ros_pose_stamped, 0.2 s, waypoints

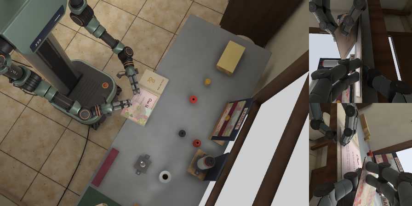R 496 -30 794, 69 71 -14, 30 -11 95, 0, tips 0 0 144, 12 15 144, -12 14 146. L 495 56 764, 72 -69 -8, -6 6 -100, 0, tips 0 7 145, 12 -6 147, -12 -7 146. Base. Camera 814 -322 2189, -13 25 -96, 87 49 1
right_pose: {position: {x: 0.4964, y: -0.0302, z: 0.7940}, orientation: {x: 0.383, y: 0.650, z: 0.638, w: 0.154}}
right_gripper: {position: 0.0000}
right_thumb: {thumb_x: 0.0000, thumb_y: -0.0005, thumb_z: 0.1438}
right_index: {index_x: 0.0115, index_y: 0.0153, index_z: 0.1445}
right_middle: {middle_x: -0.0115, middle_y: 0.0142, middle_z: 0.1461}
left_pose: {position: {x: 0.4954, y: 0.0564, z: 0.7640}, orientation: {x: -0.288, y: 0.677, z: -0.623, w: 0.265}}
left_gripper: {position: 0.0000}
left_thumb: {thumb_x: 0.0000, thumb_y: 0.0070, thumb_z: 0.1453}
left_index: {index_x: 0.0115, index_y: -0.0065, index_z: 0.1465}
left_middle: {middle_x: -0.0115, middle_y: -0.0070, middle_z: 0.1459}
base: {forward: 0.0000, left: 0.0000, turn_left: 0.000}

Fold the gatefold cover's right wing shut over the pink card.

right_pose: {position: {x: 0.4960, y: -0.0355, z: 0.7904}, orientation: {x: 0.387, y: 0.652, z: 0.634, w: 0.154}}
right_thumb: {thumb_x: 0.0000, thumb_y: 0.0190, thumb_z: 0.1313}
right_index: {index_x: 0.0115, index_y: 0.0027, index_z: 0.1400}
right_middle: {middle_x: -0.0115, middle_y: -0.0063, middle_z: 0.1376}
left_pose: {position: {x: 0.4953, y: 0.0609, z: 0.7631}, orientation: {x: -0.290, y: 0.678, z: -0.621, w: 0.266}}
left_thumb: {thumb_x: 0.0000, thumb_y: -0.0131, thumb_z: 0.1342}
left_index: {index_x: 0.0115, index_y: 0.0112, index_z: 0.1370}
left_middle: {middle_x: -0.0115, middle_y: 0.0072, middle_z: 0.1391}
base: {forward: 0.0002, left: -0.0003, turn_left: 0.000}
